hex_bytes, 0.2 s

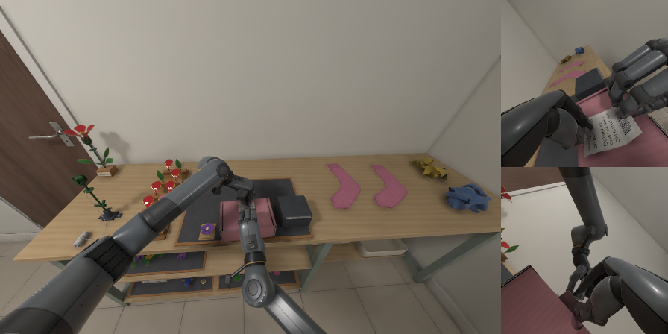R -13 522 368, 1 43 90, -19 -89 42, 17, tips 16 29 123, 25 63 124, 6 63 124, -14 63 121. L -16 537 456, 9 99 -8, -96 6 -28, 0, tips 17 -43 123, 24 -51 125, 6 -49 123, -13 -52 121. Base. Camera 638, 0 61 79, 100 0 0

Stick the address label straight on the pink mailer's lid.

800800800800800800E0C80880E80080080080080080080080080080081F80B806800800800FF78047DD7F48008177FE80080E7FA800800800800800800
